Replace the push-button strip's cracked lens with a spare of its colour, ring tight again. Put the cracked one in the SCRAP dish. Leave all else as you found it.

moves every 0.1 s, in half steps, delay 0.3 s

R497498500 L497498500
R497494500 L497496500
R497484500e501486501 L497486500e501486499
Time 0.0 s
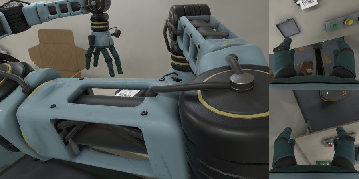C523 R524572366499600500426500568112t519434631i519566631m481566631r481434631e518528290 L471566455500600500574500432112t519566631i519434631m481434631r481566631e395522464

R497470500e501470501 L497470500e501472499
R497452500e500456503 L497452500e501456499
R496440499e501450504 L496440499e501450499
R496438499e501446504 L496438499e501448499
R497444500e501446504 L496444499e503448500
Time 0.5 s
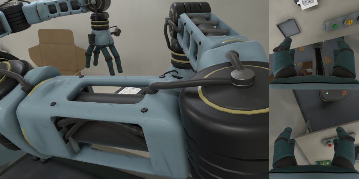C523 R524570366499600500426500568112t519434631i519566631m481566631r481434631e518527291 L471564455500600500574500432112t519566631i519434631m481434631r481566631e395521464

R497442500e501444504 L497444500e503446500
R497442500e501442501 L497442500e503444500
R497440500e501440501 L497440500e503442500
R497438500e501438501 L497438500e501440499
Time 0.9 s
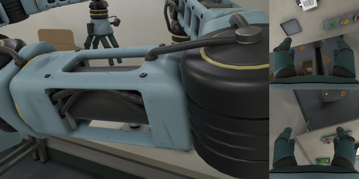C523 R524561366499600500426500568112t519434631i519566631m481566631r481434631e518519291 L471555455500600500574500432112t519566631i519434631m481434631r481566631e395513464

R497442500e501440501 L496442499e501442499
R497444500e501444501 L497444500e501446499
R497446500e501446501 L497446500e501448499
R497446500e501448501 L497448500e503450500
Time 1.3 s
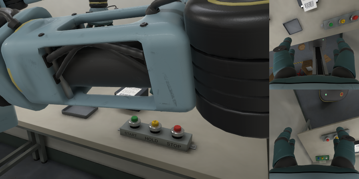C523 R524552366499600500426500568112t519434631i519566631m481566631r481434631e518510291 L471547455500600500574500432112t519566631i519434631m481434631r481566631e396504464

R497444500e501446501 L497446500e503446500
R496448499e501444501 L496450499e501446501
R496458499e500448500 L496458499e501452501
hold
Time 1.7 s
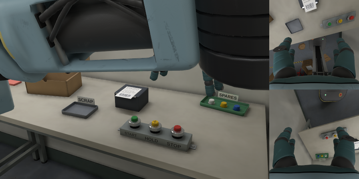C523 R524544366499600500426500568112t519434631i519566631m481566631r481434631e518502291 L471538455500600500574500432112t519566631i519434631m481434631r481566631e396495464

hold
hold
hold
hold
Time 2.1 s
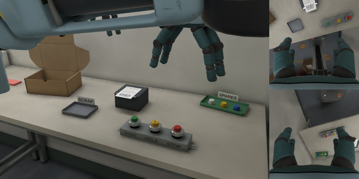C523 R524537366499600500426500568112t519434631i519566631m481566631r481434631e518494291 L471532455500600500574500432112t519566631i519434631m481434631r481566631e395488464

hold
hold
B505500502
B514501507
B525502512
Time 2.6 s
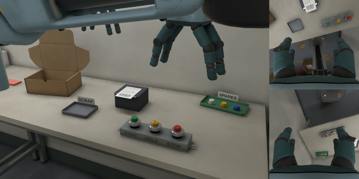C523 R524537366499600500426500568112t519434631i519566631m481566631r481434631e518494290 L471531455500600500574500432112t519566631i519434631m481434631r481566631e395487464

B534502517
B541502520
B547503523
B551504525
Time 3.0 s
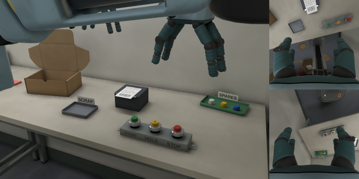C523 R526536371500600500425499566112t519434631i519566631m481566631r481434631e523493297 L471530459500600500575500434112t519566631i519434631m481434631r481566631e397487468

B553504526
B552504526
B549504524
B545503522
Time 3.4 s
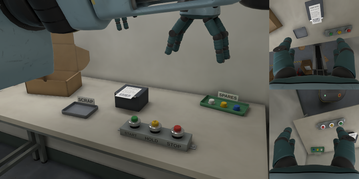C523 R537537395499600500421500561112t519434631i519566631m481566631r481434631e537493319 L477531479499600500579500438112t519566631i519434631m481434631r481566631e401487482

B538502518
B530502515
B521502510
L494496494 B511501505
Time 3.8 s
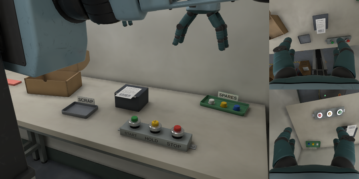C523 R546537421499600499417500556112t519434631i519566631m481566631r481434631e552494345 L480531501500600500583500444112t519566631i519434631m481434631r481566631e404487498

hold
hold
hold
hold
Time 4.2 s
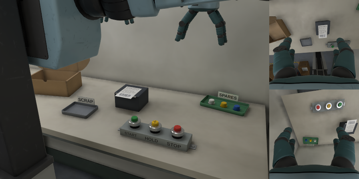C523 R549537433499600499415500553112t519434631i519566631m481566631r481434631e557494357 L481531511500600500585500447112t519566631i519434631m481434631r481566631e405487506

hold
hold
R497498500
hold
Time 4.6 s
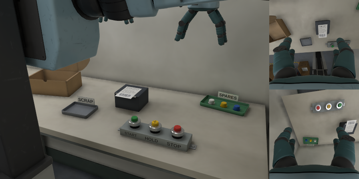C523 R549536432499600500415500553112t519434631i519566631m481566631r481434631e557494357 L481531510500600500585500447112t519566631i519434631m481434631r481566631e405487505

hold
hold
hold
R489516500t500502500i500498500m500498500r500502500 L493522479504514496500t500498500i500502500m500502500r500497500
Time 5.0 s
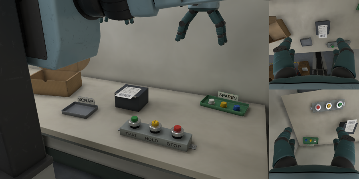C523 R549537432499600500415500553112t519434631i519566631m481566631r481434631e557494357 L481531510500600500585500447112t519566631i519434631m481434631r481566631e405487506

R479534499500498500500t500512500i500488500m500488500r500512500 L487544459510526493500t500488500i500512500m500512500r500488500
R469550497500496500500 L483564441514538489500t500488500i500512500m500512500r500488500
R463558497500494500500t500511500i500489500m500489500r500511500 L481572434514542486500t500489500i500511500m500511500r500489500
R462562496t500511499i500490499m500490499r500510499 L481576431514544486500t500489500i500511500m500511500r500489500
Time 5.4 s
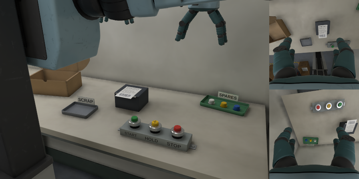C523 R549537432499600500415500553112t519435631i519565631m481565631r481435631e558494357 L481532510500600500584500446112t519566631i519434631m481434631r481565631e405488506

R460566497500494500500t500511500i500489500m500489500r500511500 L484576431513544484500t500489500i500511500m500511500r500489500
R463566497501494499500t500511500i500489500m500489500r500511500 L483576432513544484500t500489500i500511500m500511500r500489500
R460566497501494499500t500512500i500488500m500488500r500512500 L483576432511544483500t500489500i500511500m500511500r500489500
R460564497501494499500t500512500i500489500m500489500r500511500 L481576431508544483500t500489500i500511500m500511500r500489500
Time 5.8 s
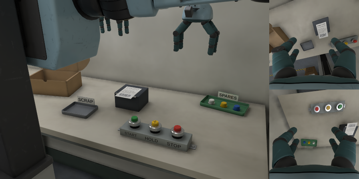C523 R545545432499600499414500551086t519450631i519552631m481552631r481448631e558495357 L479542501507599507571500430086t519550631i519448631m481448631r481552631e399492507

R460564497500494500500t500510500i500489500m500489500r500511500 L481578431508544483500t500489500i500511500m500511500r500489500
R462566496t500505500i500495500m500495500r500505500 L481576431507546482500t500489500i500511500m500511500r500488500
R463566497500494500500t500503500i500495500m500495500r500505500 L483576432507546482500t500495500i500506500m500506500r500495500
R463566497t500504499i500495499m500495499r500505499 L483576432506546480500t500496500i500506500m500506500r500494500
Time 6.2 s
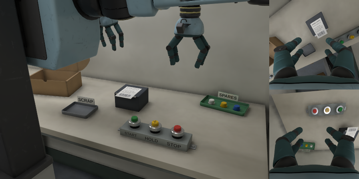C523 R539556432500600500413500549057t519465631i519538631m481538631r481462631e558497358 L477554491518598511553500415059t519536631i519461632m481461632r481538632e394497508

R462564496501494501500t500510498i500486497m500486497r500514497e504506524 L483576432506544480500t500496499i500504499m500504499r500495499
R462564496t500499500i500498500m500498500r500502500 L483576432504544479500t500490497i500514496m500514496r500485496
R462564496501494501500 L481576431503544480500t500500499i500502500m500502500r500498500e476540496
R462566499t500495501i500505501m500505501r500495501 L481576431501544479500t500503501
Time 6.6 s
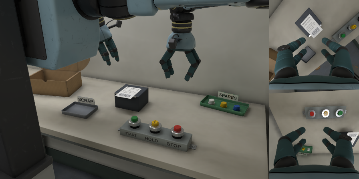C523 R534566432500600499411501546044t519471631i519531631m481531631r481469631e559499361 L475566481529595510531500405040t519527632i519471632m481471632r481529632e390504508

R462566499500494500500 L481576434500544480500
R463566497501494499500 L481576434500534483500
R463564497501494499500 L483570438500524489500i500499500m500499500
R462566496501494499500 L488552452
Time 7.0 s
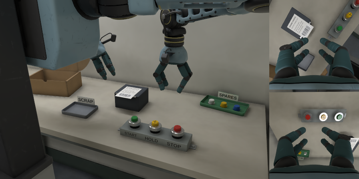C523 R529575431500600499410500544040t519471631i519528631m481528631r481472631e560500365 L473576472539592505511500401029t519522630i519478630m481478630r481522630e387510507

R462566496
R462564496501496501500 L496512487499502499500
R463562497501496501500e497536537
R466554497
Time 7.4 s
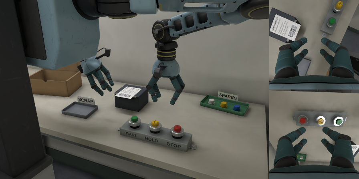C523 R523587431501600500409501541043t519471631i519529631m481529631r481471631e561503371 L471589461547588497493500400035t519526631i519474631m481474631r481525631e386518506

R470546499
R480530497
hold
R494506497
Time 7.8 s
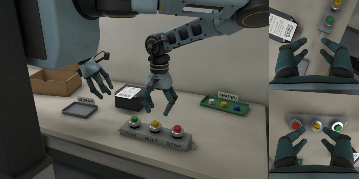C523 R518597431500600500408500539043t519471631i519529631m481529631r481471631e560508378 L471590459548588496492500400035t519526631i519474631m481474631r481525631e386520505

hold
hold
hold
hold
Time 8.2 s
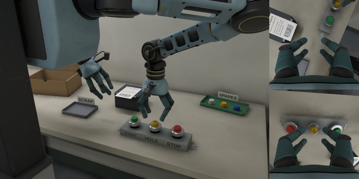C523 R515601431500600500408500539043t519471631i519529631m481529631r481471631e560510380 L470590459548588496492500400035t519526631i519474631m481474631r481525631e386519505

hold
hold
R497498497
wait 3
R500518500
R500536500e494528506
R500550500e494532509
R499552499e493534510
R499544499
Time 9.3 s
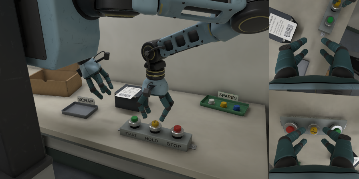C523 R515601431500600500408500539043t519471631i519529631m481529631r481471631e560511380 L470590459548588496492500400035t519526631i519474631m481474631r481525631e386519505

R499534499
hold
hold
hold
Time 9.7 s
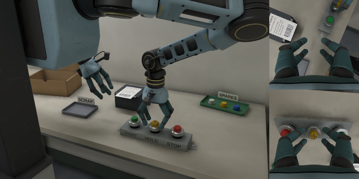C523 R515609431500600500408500539043t519471631i519529631m481529631r481471631e559515381 L471590459548588496492500400035t519526631i519474631m481474631r481525631e386519505

Rt500506500i500494500m500494500r500506500
Rt500512500i500488500m500488500r500512500
Rt500512500i500488500m500488500r500512500
Rt500504500i500488500m500488500r500512500
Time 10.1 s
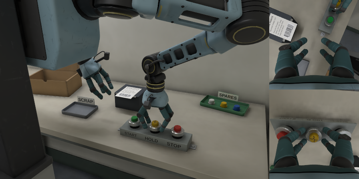C523 R515611431500600500408500539043t519471631i519529631m481529631r481471631e559517382 L471590459548588496492500400035t519526631i519474631m481474631r481525631e386519505

Rt500505497i500493497m500493497r500507497
Rt500511495i500484493m500485493r500515493
R497500500500492500500t500514495i500482492m500482492r500519492
R497498500500456500500t500510497i500486495m500486495r500515495
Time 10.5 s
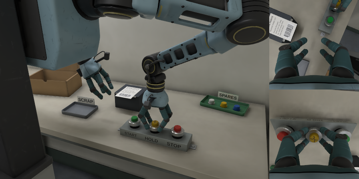C523 R515611431500600500408500539028t519478632i519522632m481522632r481478632e559517382 L471590459548588496492500400035t519526631i519474631m481474631r481525631e386519505

R497498500500412500500i500486495 L497498497
R497498500500376500500e502480521
R497498500499358499500t499510497i500485494m500486495r500516494e502484518
R499498499500352497500t499512496i500482493m500484494r500518493
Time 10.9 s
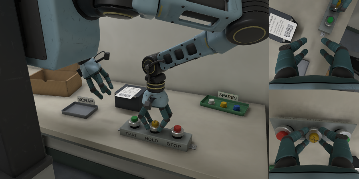C523 R515611431500600500406500534026t519479630i519521631m481520631r481479631e559517382 L471590459548588496492500400035t519526631i519474631m481474631r481525631e386520505

R497498500501350499500t499513496i500480492m500481493r500520492e500496506
R499498499500350500500t499514495i500479492m500480492r500521492
R497498500500348500500e501502496
R497498500500348500500
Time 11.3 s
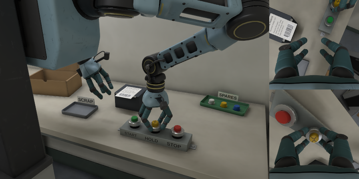C523 R515611431500600500405500467026t519479630i519521631m481520631r481479631e559514384 L470590459548588496492500400035t519526631i519474631m481474631r481525631e386519505

R497498500501348499500
R497498500501348499500e500500500
R497498500501348499500
R497498500501348499500e499504499
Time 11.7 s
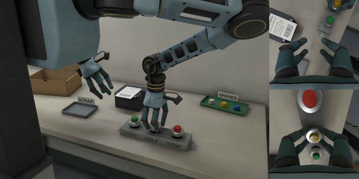C523 R515611431499600500457500410026t519479630i519521631m481520631r481479631e559514384 L471590459548588496492500400035t519526631i519474631m481474631r481525631e386519505

R497498500500350500500
R497498500500350500500e500504497 L497500500
R497498500500350500500
R497498500501348499500e500506494
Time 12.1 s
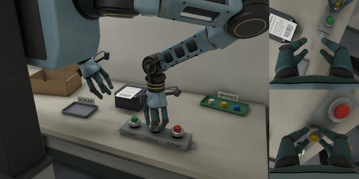C523 R515611431500600500526500403026t519479630i519521631m481520631r481480631e559513385 L471590459548588496492500400035t519526631i519474631m481474631r481525631e386519505

R497498500501348499500
R497498500501348499500e500502497
R497498500500348500500
R497498500500348500500e499504499
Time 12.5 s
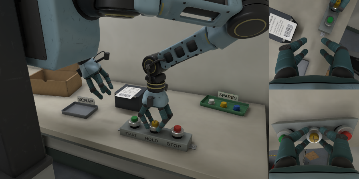C523 R515611431500600500591500460025t519480630i519521631m481521631r481480631e559514385 L470590459548588496492500400035t519526631i519474631m481474631r481525631e386520505

R497498500500348500500
R497498500500348500500e501502496
R497498500500348500500
R497498500500348500500e499502501
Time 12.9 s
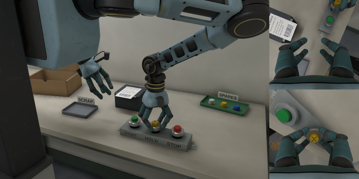C523 R515611431500600500596500528025t519480630i519521631m481521631r481479631e559513385 L470590459548588496492500400035t519526631i519474631m481474631r481525631e386519505

R497498500500350500500
R497498500500350500500
R497498500500350500500t499509497i501484494m501485494r501516494
R497498500500360500500t500503499i500494498m500495498r500505498
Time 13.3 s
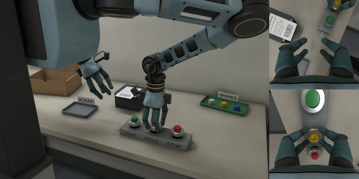C523 R516611431500600500537500593025t519480630i519521631m481520631r481479631e559513385 L470590459548588496492500400035t519526631i519474631m481474631r481525631e386519505

R493498501500370500500t500499500i500501500m500501500r500499500e497466540
R494498500500410500500t500497500i500503500m500503500r500497500e492438568
R496498499500488500500t500496500i500505500m500505500r500496500e496472533
R499498499499566499500t500494500i500506500m500507500r500496500e501514487
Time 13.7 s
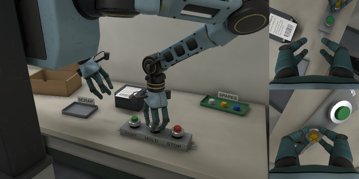C523 R516611431500600500461500592027t519479630i519521631m481521630r481479631e559511387 L470590459548588496492500400035t519526631i519474631m481474631r481525631e386519505

R501498499499622499500t499494500r500496500e503550452
R503500497500646500500t499497500
R503500497500654500500
R503500497500656500500r500500501
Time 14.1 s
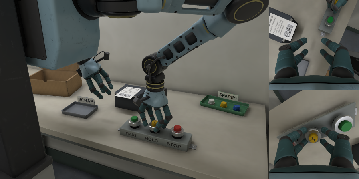C523 R515611431500600500440500580036t519474630i519526631m481526631r481473631e559507392 L470590460548588496492500400035t519526631i519474631m481474631r481525631e386519505

R499500499500658500500r500501500
R499498499500658500500t500501501
R499498499501658499500
R499498499501658499500e497520480
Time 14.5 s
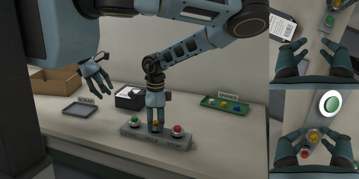C523 R515611431500600499514501599042t518470630i519528631m481529631r481470631e559514385 L470590459548588496492500400035t519526631i519474631m481474631r481525631e386519505

R500500497501658499500
R499500499501658501500
R499500499501658501500
R499498499500658500500e496516484
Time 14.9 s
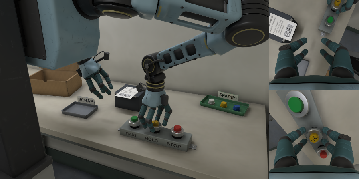C523 R515611431500600499577501564041t518471631i519528631m481529631r481471631e558518381 L470590459548588496492500400035t519526631i519474631m481474631r481525631e386519505

R499498499500658500500
R499498499500658500500
R499500499500658500500
R499500499500658500500
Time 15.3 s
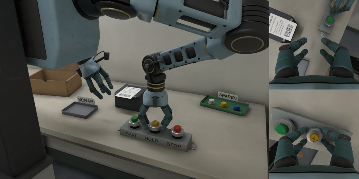C523 R515611431499600500597501476041t518471631i519528631m481529631r481471631e558521377 L470590459548588496492500400035t519526631i519474631m481474631r481525631e386519505

R499500499500658500500e496514490
R499500499500658500500
R497498500501658499500
R497498500500642500500
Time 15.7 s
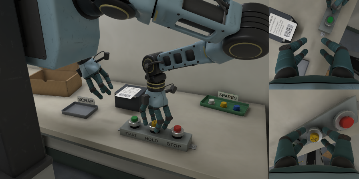C523 R515611431499600500547500412041t518471631i519528631m481529631r481471631e557524375 L470590459548588496492500400035t519526631i519474631m481474631r481525631e386519505

R500498500500598500500
R500500500500554500500
hold
hold
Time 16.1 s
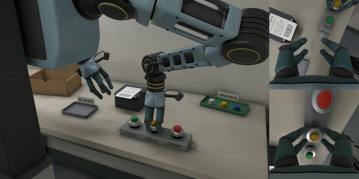C523 R515611431500600500468500405041t518471631i519528631m481529631r481471631e556526373 L470590459548588496492500400035t519526631i519474631m481474631r481525631e386519505

hold
hold
R497498497500456500500t500510499i500491500m500491500r500509500
R497498497500412500500t500512499i500489500m500489500r500512500
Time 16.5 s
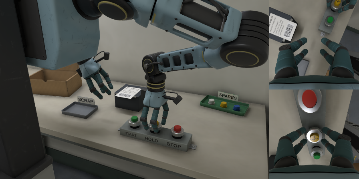C523 R515611431500600500447500416041t518471631i519528631m481529631r481471631e556527373 L470590459548588496492500400035t519526631i519474631m481474631r481525631e386519505

R499498499500374500500t500512500i500489500m500489500r500512500
R497498500500356500500t500501500i500499500m500495500r500505500e509480517
R499498499500350500500t500505498i500490497m500492497r500508497
R499500499501348499500t500511495i500481493m500483494r500516493
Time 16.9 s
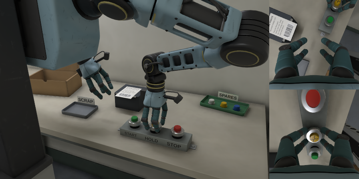C523 R515611431500600500461500408029t518478631i519524631m481523631r481477631e556526373 L470590459548588496492500400035t519526631i519474631m481474631r481525631e386519505

R499500499501350499500t500515494i500476490m500478491r500521490
R499498499501350499500r500521491
R499498499500350500500
R499498499500348500500r500520492e506480520
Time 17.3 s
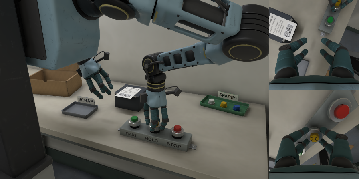C523 R515611431499600500536500407027t519479631i519522631m481522631r481480631e557524375 L470590459548588496492500400035t519526631i519474631m481474631r481525631e386519505

R500498500500348500500
R499496501501348499500
R499496501501348499500
R499498501501348499500
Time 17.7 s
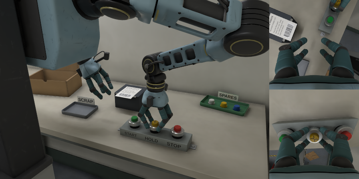C523 R515611431499600500592501460025t519480630i519522631m481521631r481480631e558522377 L470590459548588496492500400035t519526631i519474631m481474631r481525631e386519505

R499496501500348500500e503478523
R499496501500348500500
R499498501500348500500
R499498501500348500500
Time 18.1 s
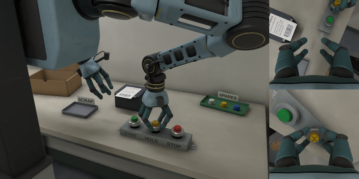C523 R515611430500600500592500538025t519480630i519522631m481521631r481480631e558519380 L470590459548588496492500400035t519526631i519474631m481474631r481525631e386519505

R497498500500350500500e503472528
R496496501501350499500t499510497i500483494m500484494r500516494
R496496501501348499500t500503499i500494498m500495498r500505498
R496496501500364500500t500499500i500501500m500501500r500499500
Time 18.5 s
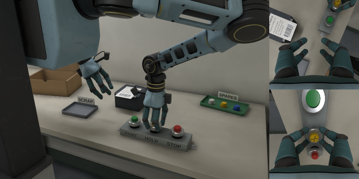C523 R515611431500600500537500593025t519480630i519521631m481521630r481480631e559515383 L470590459548588496492500400035t519526631i519474631m481474631r481525631e386519505

R497498500500438500500t500497500i500503500m500503500r500497500
R497498500500528500500t500496500i500505500m500505500r500496500
R497498500500600500500t499494500i500507500m500507500r500494500
R499498499500638500500t499494500i500504500r500494500
